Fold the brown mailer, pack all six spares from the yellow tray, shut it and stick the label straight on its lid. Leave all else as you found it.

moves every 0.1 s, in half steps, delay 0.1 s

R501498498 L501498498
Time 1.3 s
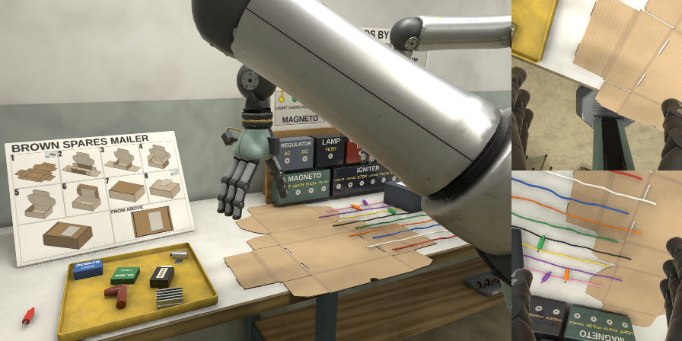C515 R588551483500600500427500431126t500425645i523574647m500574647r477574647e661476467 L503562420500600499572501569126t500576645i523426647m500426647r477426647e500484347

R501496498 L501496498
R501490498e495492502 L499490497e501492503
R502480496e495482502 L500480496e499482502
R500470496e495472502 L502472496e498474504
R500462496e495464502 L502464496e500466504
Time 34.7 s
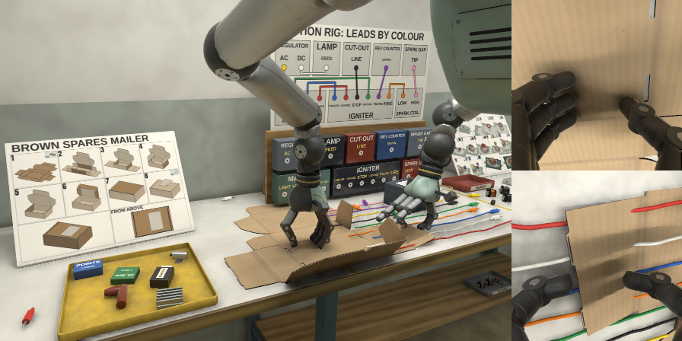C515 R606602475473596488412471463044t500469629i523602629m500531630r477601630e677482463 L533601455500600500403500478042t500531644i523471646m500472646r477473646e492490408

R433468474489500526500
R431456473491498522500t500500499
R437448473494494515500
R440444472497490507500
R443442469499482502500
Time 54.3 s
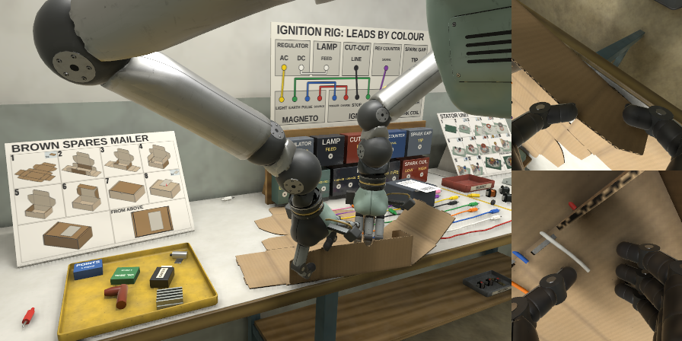C515 R569601452500600500470500405038t500471644i523527645m500526645r477525645e625482468 L536591415528589537434546441039t500533629i523398630m500476627r477399631e455491356

L511496540499536502500m500489505
R512528492 L519498521497536501500m500494502
L522494514500536500500m500500499
L526492511500536500500m500502499
L529492513500536500500t500498499
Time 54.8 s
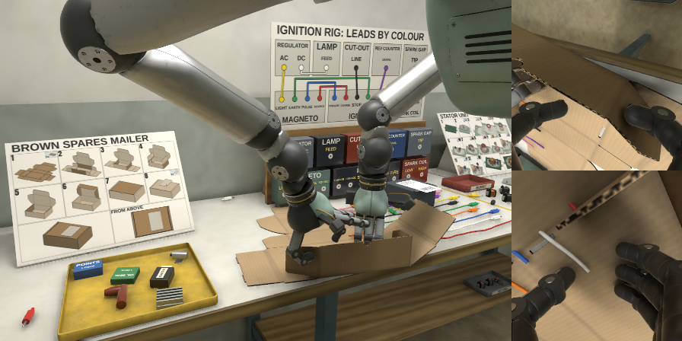C515 R570601452500600501470500405038t500470644i523527645m500526645r477524645e625482468 L539590421538589525418545466050t500535630i523398630m500467631r477399631e457487366

R512528492 L537490509500538500500t500496499
L548488499501538498500t500495498m500501500e520492545
L559486490501536498500t500493498e523490549
L574490479501534498500t500489498
L583494473502530496500t500485497
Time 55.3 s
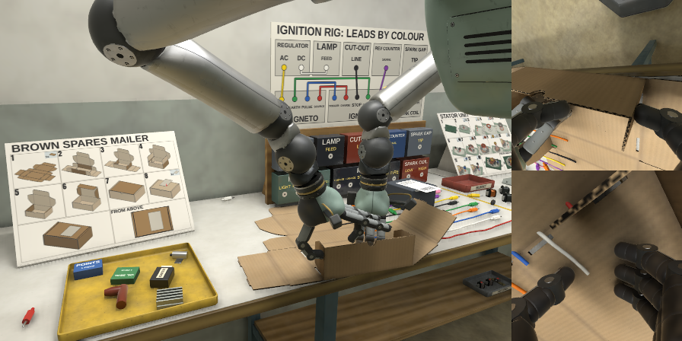C515 R570601451500600501472501404039t500469644i523525645m500525645r477524645e626482468 L548588419543589511410544494056t500542630i523398630m500469631r477399631e461485377

L572510459501524498500t500486497
L549512462500514500500
L506490485500496500500t500495500
L473460512500480500500t500498501
L475448509499474497500t500501501e472464473
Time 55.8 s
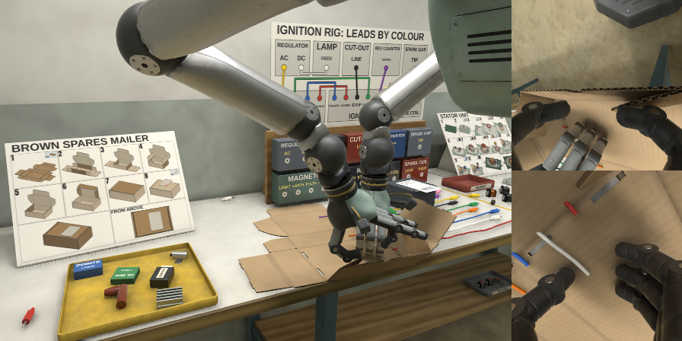C515 R571601451500600500472500404039t500469644i523526645m500526645r477525645e625482468 L559587413545589507411545503040t500526627i523398630m500469631r477399631e466488384

L493454486498474499500t500504501e480478476
L509482463498476499500t500506501e488502477
L516514448496478498500e493526475
L516538446494482499500
L514550452494484499500
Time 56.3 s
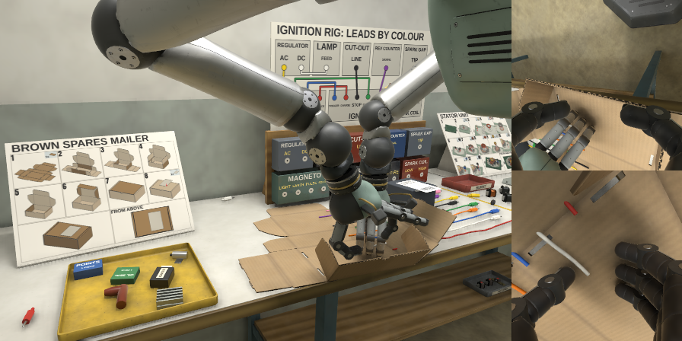C515 R571601451500600501472500404039t500469644i523526645m500526645r477525645e626482468 L559582406543589515413545482045t500531629i523398630m500469631r477399631e461486377

L513562464494488498500
L505564483494492498500t500501500
L492538518496490498500
L481506549498488499500e503490512
L478482558498490499500
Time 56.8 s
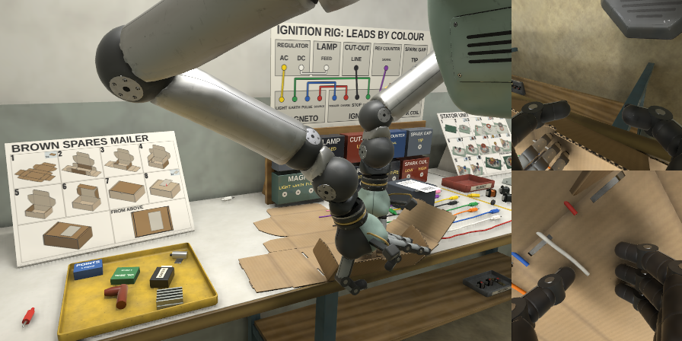C515 R571601451500600501472500404039t500469644i523526645m500526645r477525645e626482468 L560595403543589516416545470046t500532629i523398630m500469631r477399631e463497373

L482470553500492500500
L482472547
L485478541
L496484509
L509482480
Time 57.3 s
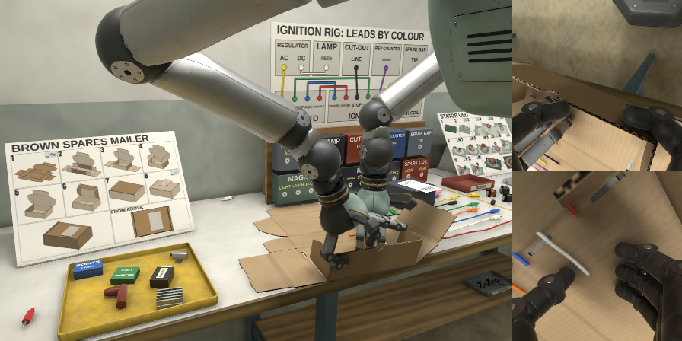C515 R571601451500600500472500404039t500469644i523526645m500526645r477525645e625482468 L555589415542589518417545466046t500532629i523398630m500469631r477399631e463491376

L507466473
L500450485e488468497
L496454494
L497468497
L500482500498500499500
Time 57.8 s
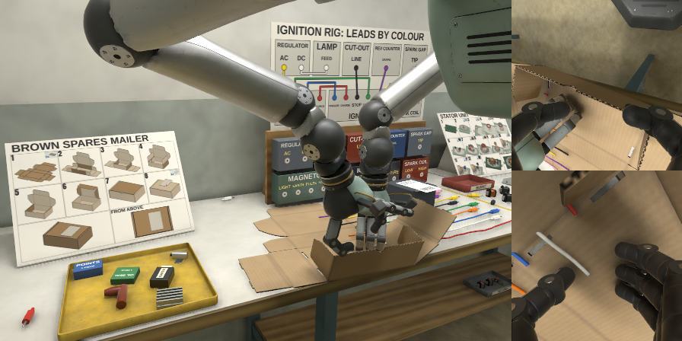C515 R571601451500600500472500404039t500469644i523526645m500526645r477525645e626482468 L555579410542589518417545467046t500532629i523398629m500469631r477399631e460485374

hold
hold
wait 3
L499502502
hold
hold
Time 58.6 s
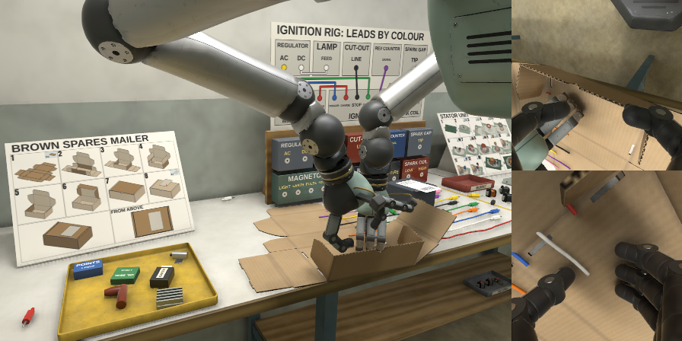C515 R571601451500600501472500404039t500469644i523526645m500526645r477525645e626482468 L555578410542589517417545466046t500532629i523398630m500469631r477399631e460484374

hold
L482498507498500504500
L461496516497502507500
L438494528496504509500
L421494538495504513500
L418500550494502515500e497464507
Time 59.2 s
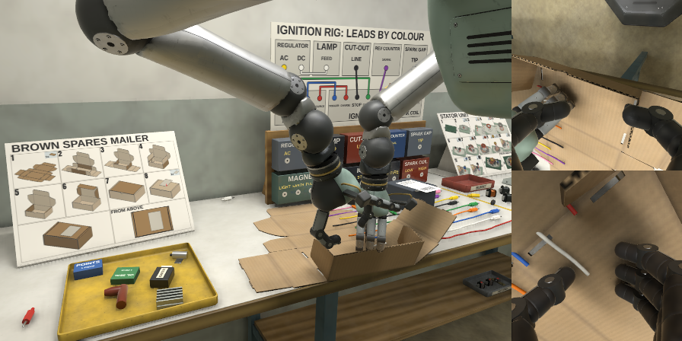C515 R571601451500600501472500404039t500469644i523526645m500526645r477525645e626482468 L547577414538591515415541467046t500532629i523398630m500469631r477399631e458480373

L424508561494498515500e508474523
L437520571494496515500e517486538
L445528579494494515500e526496550
L453534580494492515500e531502555
L455534581496490514500
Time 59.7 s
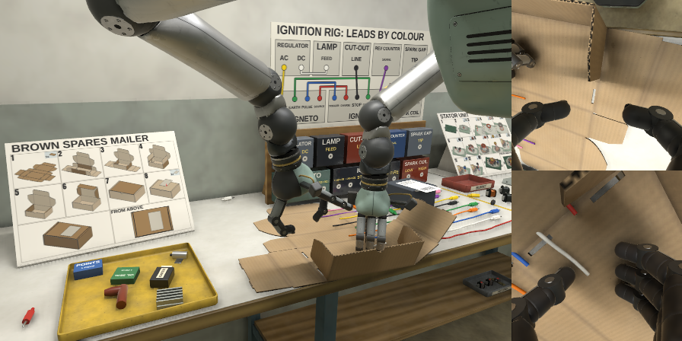C515 R571601451500600501472500404039t500469644i523526645m500526645r477525645e626482468 L527581430526596510411528463046t500532629i523398630m500469631r477399631e461475380

L455536581496492514500
L454542576494494515500
L458552569494496515500
L465558557495498513500
L478554532
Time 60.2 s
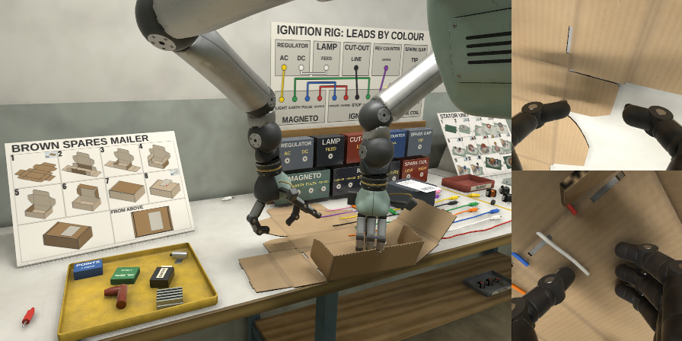C515 R571601451500600500472500404039t500469644i523526645m500526645r477525645e626482468 L514593451513599506411514456046t500532629i523398629m500469631r477399631e472480395

L490546513500500504500e525522517
L497538503
L499528502
L500518500
hold
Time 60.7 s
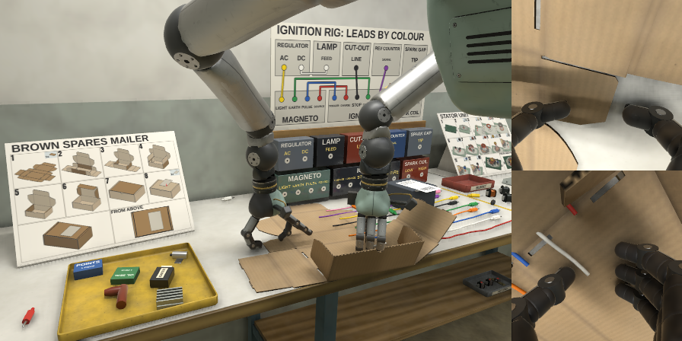C515 R571601451500600500472500404039t500469644i523526645m500526645r477525645e626482468 L511604455509599504411510456046t500532629i523398630m500469631r477399631e479486400

hold
hold
L500502500
L500506500
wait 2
L503500499t500501501
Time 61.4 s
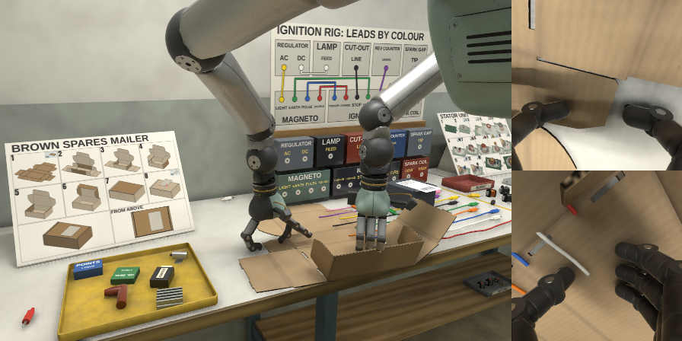C515 R571601451500600500472500404039t500469644i523526645m500526645r477525645e626482468 L511606455509599505411510456046t500532628i523398630m500469631r477399631e480487400

L504498500
L507498503t500501501
L512500503
L516500504
L517500505
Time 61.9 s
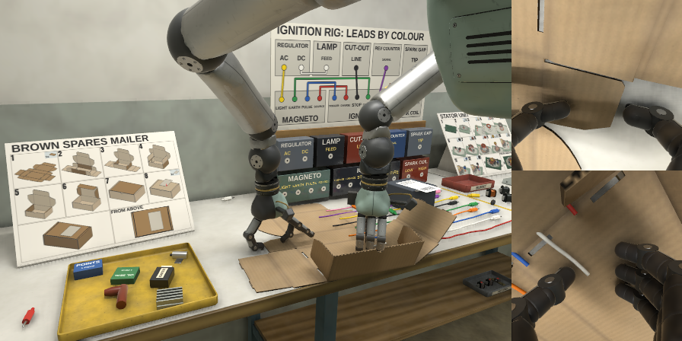C515 R571601451500600500472500404039t500469644i523526645m500526645r477525645e626482468 L513605456509599505411510456047t500533629i523398630m500469631r477399631e480487400

L513500505
L507500503t500499500
L507496503
L507490503
L508482501t500497499
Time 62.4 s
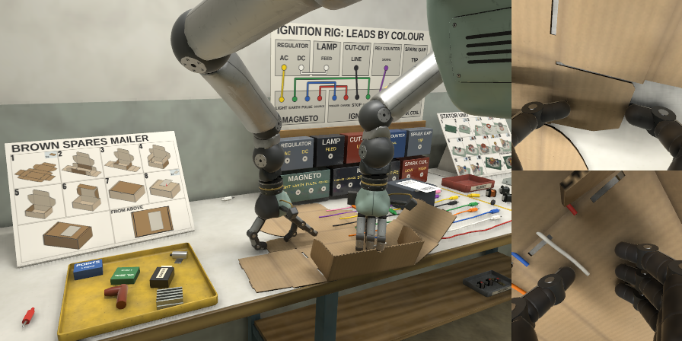C515 R571601451500600500472500404039t500469644i523526645m500526645r477525645e626482468 L515605457509600504411510456049t500535630i523398630m500469631r477399631e481487401

L508478501t500496499
L510476502t500495498
L513476505t500494498
L515476506
L517476505t500493498
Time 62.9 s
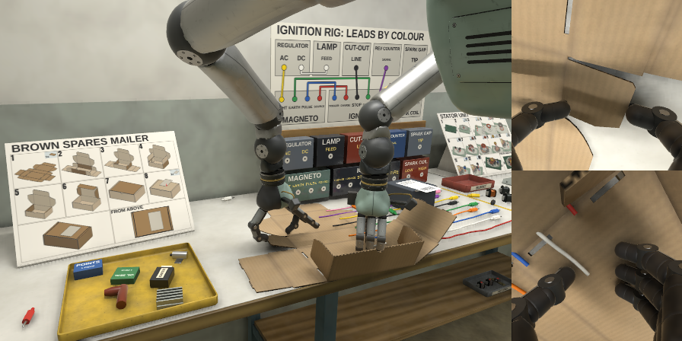C515 R571601451500600501472500404039t500469644i523526645m500526645r477525645e626482468 L516599457509600504411510456049t500536630i523398630m500469631r477399631e480484401

L521478507t500493497
L523480508t500493497
L525482508t500492498
L525486508
L519492506t500493499
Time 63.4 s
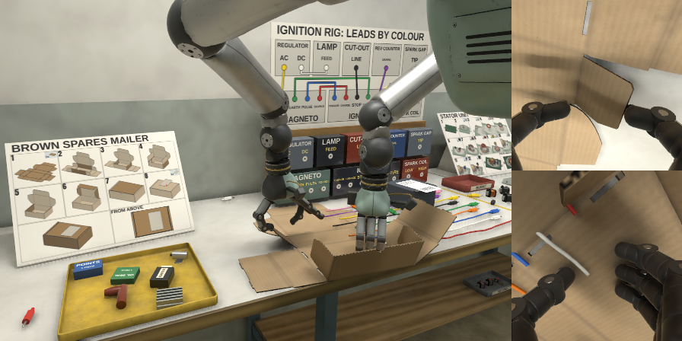C515 R571601451500600501472500404039t500469644i523526645m500526645r477525645e626482468 L519593458508600504411509456047t500534628i523398629m500469631r477399631e480481402

hold
L509504504t500494500
Lt500495501
Lt500495502
L501504503502500496500t500496503e494498493
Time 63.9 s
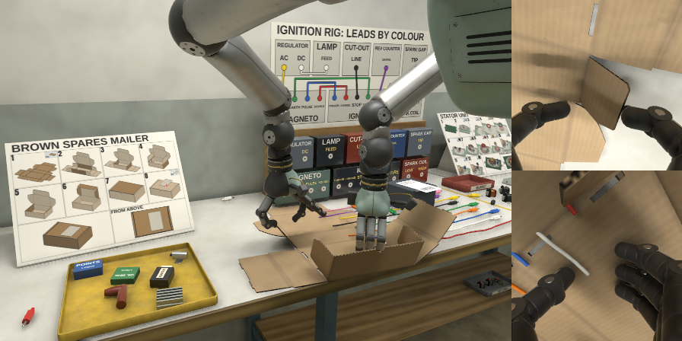C515 R571601451500600501472501404039t500469644i523526645m500526645r477525645e626482468 L520592458508600504411509456044t500531626i523398630m500469631r477399631e481480403

L486500498504500491500e477494482
L472508495507500488500t500497503
L465528491508500486500t500499502
L468544489507500483500t500503500
L470552489507500483500t500505499
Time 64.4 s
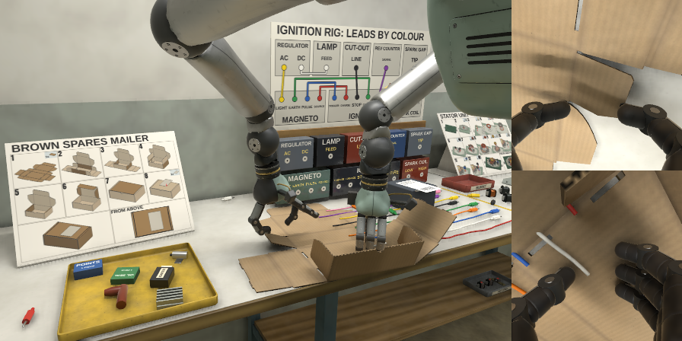C515 R571601451500600500472500404039t500469644i523526645m500526645r477525645e626482468 L515596457517598509412520457042t500528630i523398629m500469631r477399630e475481397

L486542496509500484500
L515520506509500484500
L540488513510500482500
L550454515513500475500
L560436517514500473500
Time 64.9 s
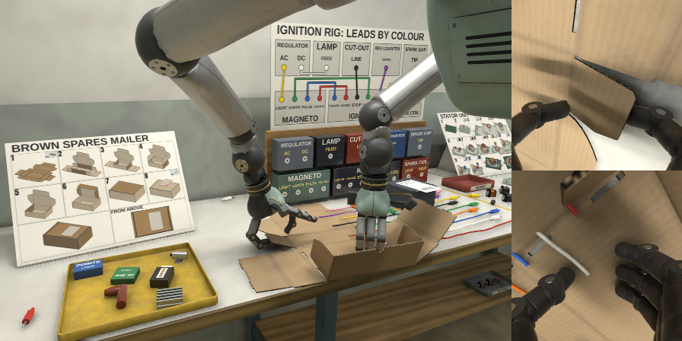C515 R571601451500600500472500404039t500469644i523526645m500526645r477525645e626482468 L518600458533593517417537459046t500533629i523398629m500469631r477399630e471488390

L573442522511500479500e496492498
L586468528506502485500e518500523
L593508531
L581538528t500499500
L558546518
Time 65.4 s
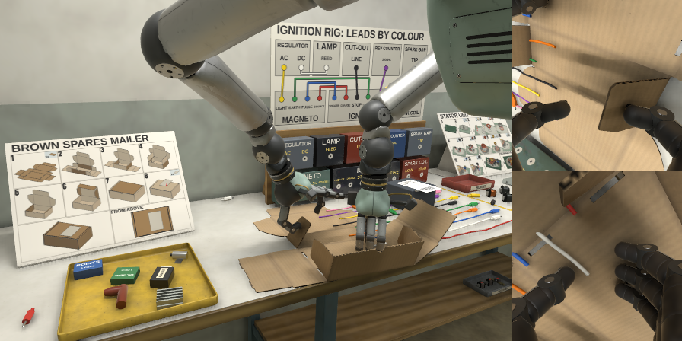C515 R570601451500600501472500404039t500469644i523526645m500526645r477525645e626482468 L539593465546586522423551462047t500533629i523398629m500469631r477399630e472489392

L529538508
L512520503t500499500
L498498499
L491484496500498500500
L475466493499498502500
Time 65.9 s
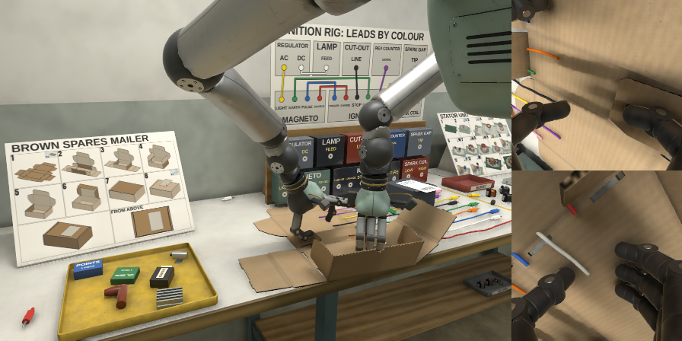C515 R571601451500600500472500404039t500469644i523526645m500526645r477525645e626482468 L544598466546586522423551462046t500532629i523398629m500469631r477399630e479494396

L457454488499500502500
L443452480e458456471
L436458473499500502500e458460467
L440470472
L455480479497500501500
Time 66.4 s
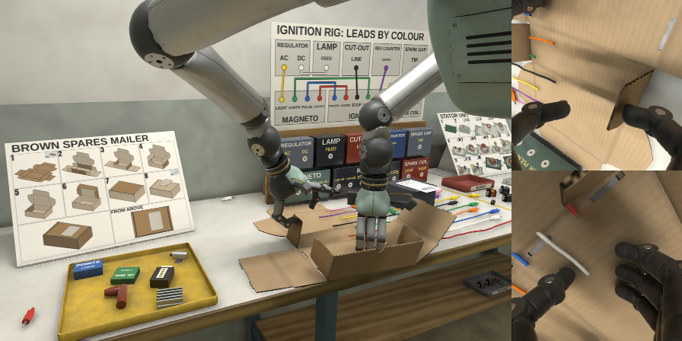C515 R571601451500600500472500404039t500469644i523526645m500526645r477525645e626482468 L531587461544587523422549461046t500532629i523398629m500469631r477399630e469485389

L472488488
L486494496
hold
hold
hold
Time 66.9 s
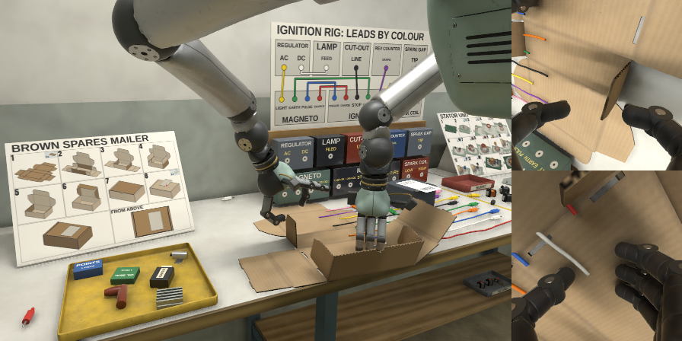C515 R570601451500600500472500404039t500469644i523526645m500526645r477525645e626482468 L526584459544587522422549461046t500532629i523398629m500469631r477399630e465483385

L491504485498504506500
L479506467495508511500
L466510448494512515500
L454514435492514518500
L449520426491512522500e484478480
